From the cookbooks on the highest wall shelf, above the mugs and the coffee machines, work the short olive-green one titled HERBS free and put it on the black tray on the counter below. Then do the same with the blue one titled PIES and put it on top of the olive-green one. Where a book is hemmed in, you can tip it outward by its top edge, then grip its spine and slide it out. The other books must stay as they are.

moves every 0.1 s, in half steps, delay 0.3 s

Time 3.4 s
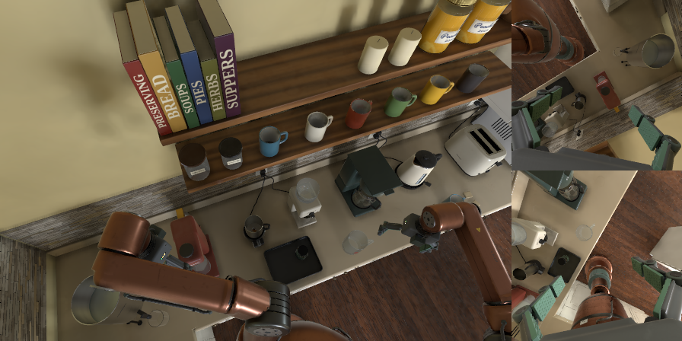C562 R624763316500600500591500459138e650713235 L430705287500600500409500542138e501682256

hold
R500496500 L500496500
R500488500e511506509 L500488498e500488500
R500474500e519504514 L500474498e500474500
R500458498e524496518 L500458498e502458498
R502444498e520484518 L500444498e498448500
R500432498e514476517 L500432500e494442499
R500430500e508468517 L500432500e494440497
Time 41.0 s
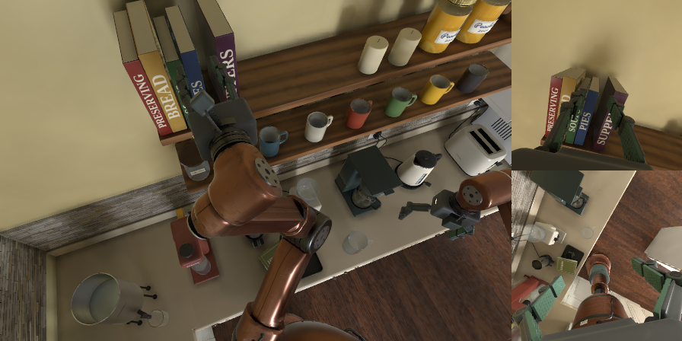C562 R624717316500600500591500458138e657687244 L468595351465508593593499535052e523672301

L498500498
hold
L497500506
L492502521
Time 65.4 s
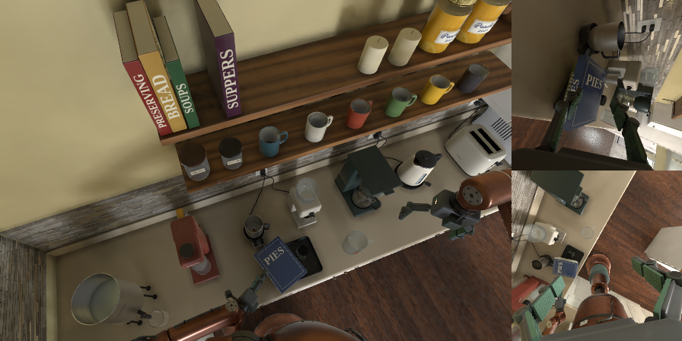C562 R624717316500600500591500458138e658687244 L497850296544553573545417533064e397769221

hold
hold
hold
hold
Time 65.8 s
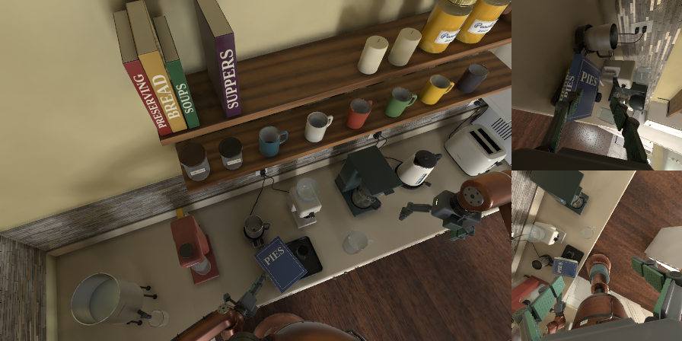C562 R624717316500600500591500458138e657687244 L497844293544552574544416532064e400769204

hold
hold
hold
hold
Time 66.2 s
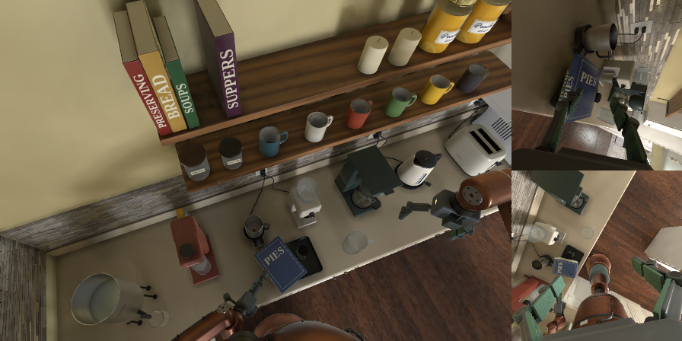C562 R624717316500600500591500458138e657687244 L497844294544551574544416532064e400770204

hold
hold
hold
hold
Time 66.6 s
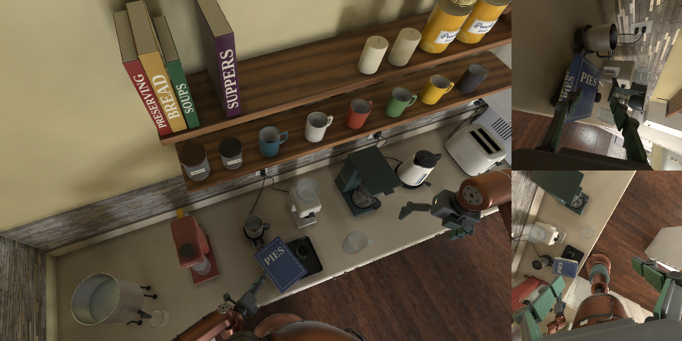C562 R624717316500600500591500458138e657687244 L497844294544551574544416532064e400770204

hold
hold
hold
hold
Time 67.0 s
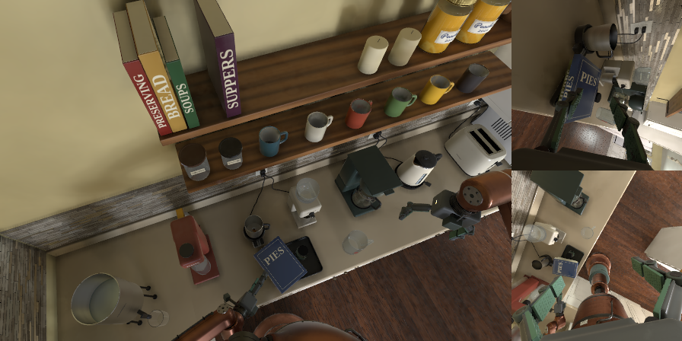C562 R624717316500600500591500458138e657687244 L497844293544551574544416532064e400770204

hold
hold
hold
hold
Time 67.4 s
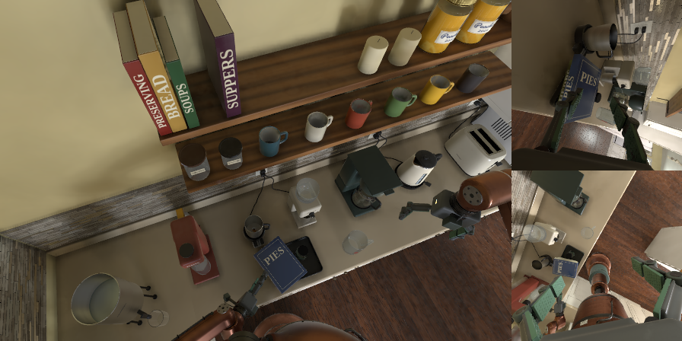C562 R624717316500600500591500458138e657687244 L497844294544551574544416532064e400770204

done
